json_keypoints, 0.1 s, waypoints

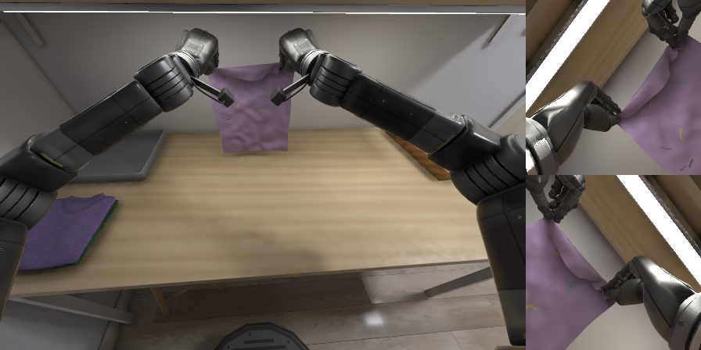R 732 -96 346, 85 2 -53, 48 39 79, 0, tips 13 39 125, 21 45 124, 4 51 127, -12 47 122, -28 49 109. L 727 99 345, 85 2 -53, -51 36 -79, 0, tips 15 -37 125, 22 -50 126, 3 -50 125, -12 -47 122, -28 -49 109. Base. Head -3 36. Camera 170 -5 496, 69 -4 -72, -5 -100 1
{"right": {"points": [631.0, -99.3, 409.5, 727.6, -100.1, 337.7, 737.3, -92.4, 353.4], "thumb": [13.4, 38.6, 125.1], "index": [21.1, 45.2, 123.8], "middle": [3.8, 50.8, 126.5], "ring": [-12.5, 47.0, 121.8], "little": [-27.9, 48.7, 108.7]}, "left": {"points": [626.0, 96.4, 409.5, 722.4, 102.5, 337.6, 732.5, 95.4, 353.3], "thumb": [14.7, -37.2, 124.9], "index": [21.6, -49.8, 125.5], "middle": [3.3, -50.2, 125.3], "ring": [-12.2, -47.0, 121.8], "little": [-28.0, -49.2, 109.2]}, "base": [0.0, 0.0, 0.000], "head": [-0.053, 0.629]}

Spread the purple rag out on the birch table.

{"right": {"points": [601.4, -100.9, 387.3, 698.2, -101.7, 315.8, 707.8, -93.8, 331.5], "thumb": [15.8, 51.8, 120.9], "index": [20.4, 41.1, 122.8], "middle": [4.4, 45.5, 123.9], "little": [-27.8, 48.7, 108.8]}, "left": {"points": [596.6, 96.7, 387.6, 693.1, 102.8, 315.8, 703.1, 95.5, 331.5], "thumb": [15.7, -50.9, 120.5], "index": [20.5, -42.4, 122.8], "middle": [3.7, -47.2, 123.9], "little": [-27.9, -49.2, 109.2]}, "base": [-0.4, 0.3, -0.001], "head": [-0.051, 0.644]}
